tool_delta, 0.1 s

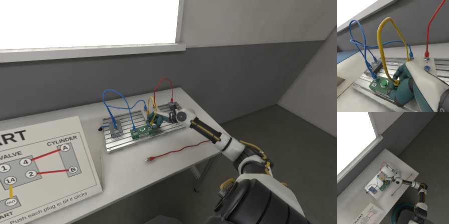R -76 511 473, -69 59 -41, -53 -5 84, 0, tips 20 40 104, 20 50 105, 6 46 61, -10 44 56, -22 42 51. Base. Head -41 36. Camera 565, 4 65 76, 100 -7 0

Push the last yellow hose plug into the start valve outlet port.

R496499503500500500500t501519488i504484489m500500501r500500499l500500500 B500500500 E500500
